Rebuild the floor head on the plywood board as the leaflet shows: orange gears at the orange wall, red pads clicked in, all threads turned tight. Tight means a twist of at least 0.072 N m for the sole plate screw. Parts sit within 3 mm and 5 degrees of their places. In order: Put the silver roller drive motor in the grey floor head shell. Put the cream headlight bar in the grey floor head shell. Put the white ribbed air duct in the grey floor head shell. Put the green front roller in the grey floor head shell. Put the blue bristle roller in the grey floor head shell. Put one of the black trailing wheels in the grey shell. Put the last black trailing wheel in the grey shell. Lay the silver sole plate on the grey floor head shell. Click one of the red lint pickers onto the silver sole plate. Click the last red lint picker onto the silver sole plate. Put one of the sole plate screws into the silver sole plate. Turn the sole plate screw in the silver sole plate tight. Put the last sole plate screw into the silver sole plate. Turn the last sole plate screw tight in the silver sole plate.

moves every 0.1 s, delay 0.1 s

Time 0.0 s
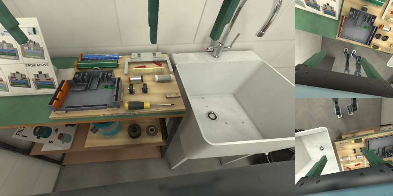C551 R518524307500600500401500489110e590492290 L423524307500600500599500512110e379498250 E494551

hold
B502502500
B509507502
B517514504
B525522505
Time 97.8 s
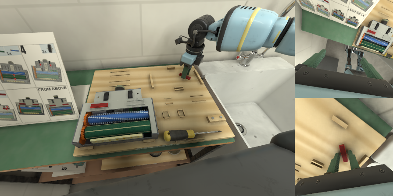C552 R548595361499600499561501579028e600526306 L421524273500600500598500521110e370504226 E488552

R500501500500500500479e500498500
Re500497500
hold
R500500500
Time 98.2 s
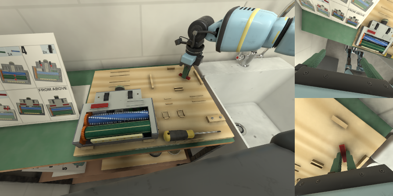C552 R548596362499600499561501579015e600526307 L421525273500600500598500521110e370504226 E488552

R500498500
R500489500
R499478499
R497465497500499500500
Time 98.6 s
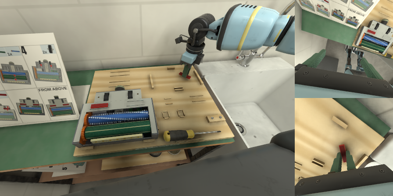C552 R547591361499600499561501579015e600524306 L421525273500600500598500521110e370504226 E488552

R492458493500497500500
R479466483500492500500
R467481472500487500500e492484499
R461492468500485500500e488489502
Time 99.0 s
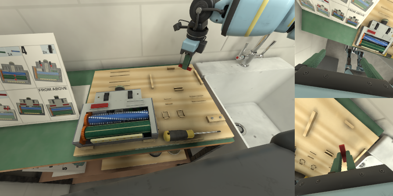C552 R539578354499600500552501586015e599517305 L421525273500600500598500521110e370504226 E488552

R459497466500485500500e486494504
R459500466500484500500e484495505
R459500466500484500500e480495506
R458500466499484500500e477494506
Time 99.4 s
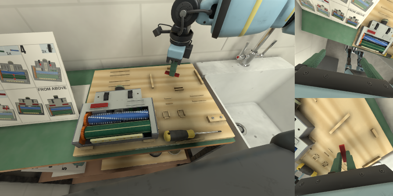C552 R522576339500600500531500595015e592514307 L421524273500600500598500521110e370504226 E488552

R458501466499484501500
R458500466500484501500
R459500465500485500500
R459499466500485500500
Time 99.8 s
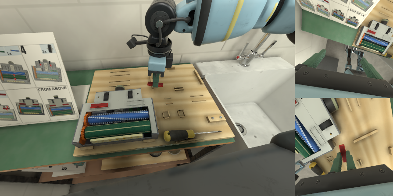C552 R504576324499600500508500600015e580512309 L421524273500600500598500521110e370504226 E488552

R462501468500486500500
R470505475500489501500
R479508483500492501500e480500501
R489509491500495500500
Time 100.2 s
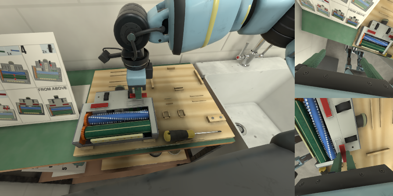C552 R491578313499600500490500600015e568512311 L421524273500600500598500521110e370504226 E488552

R496508496500498500500
R499507499
R500505501
hold
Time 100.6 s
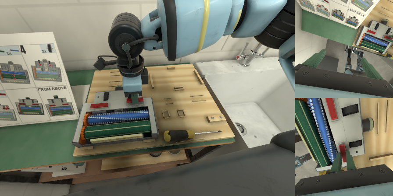C552 R490581312499600499489500599015e567513311 L421524273500600500598500521110e370504226 E488552

R500501500
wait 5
R500502499
R500505499501499500500
R501507499
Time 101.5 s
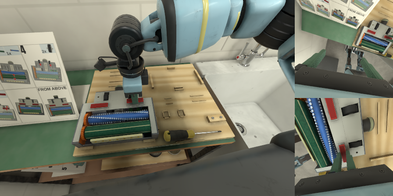C552 R490582312499600500489500599015e566513311 L421524273500600500598500521110e370504226 E488552

R500507499
R500509500
R500512500
R500512500
